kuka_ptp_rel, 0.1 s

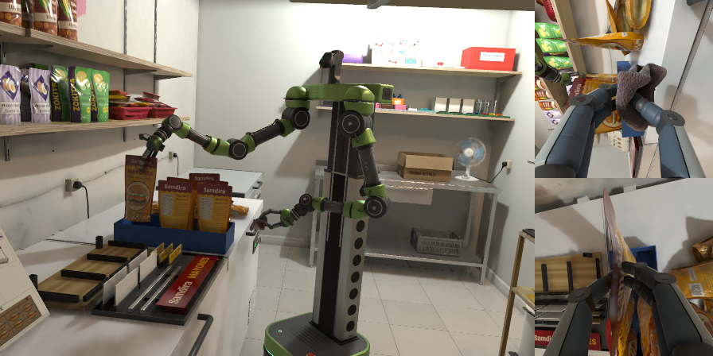R joints 6 58 58 27 -69 118, 880 -277 1175, 40 -18 -90, -64 -76 -14, 0, tips 0 -11 148, 12 4 146, -12 5 147. L joints -66 -27 116 -32 -54 39, 349 -80 934, 82 -56 -9, -1 15 -99, 0, tips 0 11 145, 12 -7 147, -12 -6 147. Torso joints 680. Base. Camera 1457 1575 1477, -55 -82 -17, -83 55 6

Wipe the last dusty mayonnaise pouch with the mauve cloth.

R: PTP_REL {A1 1.43, A2 -1.71, A3 4.15, A4 0.74, A5 -2.72, A6 0.10}
L: PTP_REL {A1 4.65, A2 -0.27, A3 -0.35, A4 9.19, A5 4.53, A6 -8.86}
L: GRIP(0.0)
